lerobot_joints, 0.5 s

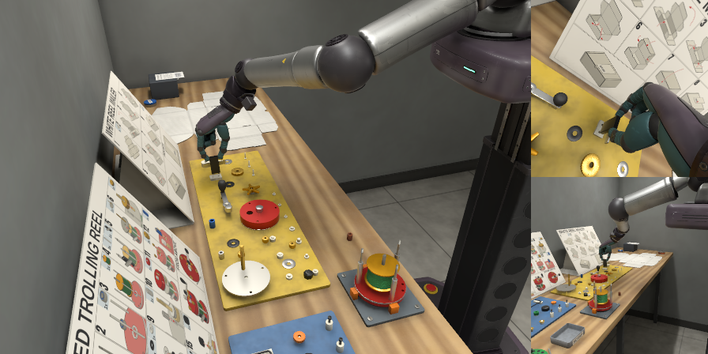R joints -10 111 -79 70 -34 -65 94, 637 -217 80, 0 0 -100, 99 11 0, 9, tips 15 31 124, 15 66 125, 7 44 64, -10 41 58, -22 41 52. Torso joints 882. Base. Camera 629 773 614, -11 -84 -53, -99 15 -3
{"j1.pos": -10.1, "j2.pos": 111.4, "j3.pos": -78.9, "j4.pos": 70.2, "j5.pos": -33.6, "j6.pos": -65.4, "j7.pos": 94.3, "grip.pos": 9, "thumb_x.pos": 15.2, "thumb_y.pos": 30.8, "thumb_z.pos": 123.8, "index_x.pos": 15.0, "index_y.pos": 65.7, "index_z.pos": 125.2, "middle_x.pos": 6.9, "middle_y.pos": 44.0, "middle_z.pos": 64.4, "ring_x.pos": -9.9, "ring_y.pos": 41.2, "ring_z.pos": 58.0, "little_x.pos": -21.7, "little_y.pos": 41.4, "little_z.pos": 52.3, "t1.pos": 881.7, "forward.pos": 0.0, "left.pos": 0.0, "turn_left.pos": 0.0}

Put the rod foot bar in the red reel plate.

{"j1.pos": -23.3, "j2.pos": 103.6, "j3.pos": -80.3, "j4.pos": 90.2, "j5.pos": -39.8, "j6.pos": -68.5, "j7.pos": 104.0, "grip.pos": 0, "thumb_x.pos": 15.9, "thumb_y.pos": 35.6, "thumb_z.pos": 122.5, "index_x.pos": 16.3, "index_y.pos": 60.5, "index_z.pos": 123.3, "middle_x.pos": 6.9, "middle_y.pos": 44.0, "middle_z.pos": 64.3, "ring_x.pos": -10.1, "ring_y.pos": 40.7, "ring_z.pos": 58.2, "little_x.pos": -21.4, "little_y.pos": 41.6, "little_z.pos": 52.0, "t1.pos": 882.5, "forward.pos": 0.0, "left.pos": -0.1, "turn_left.pos": 0.0}
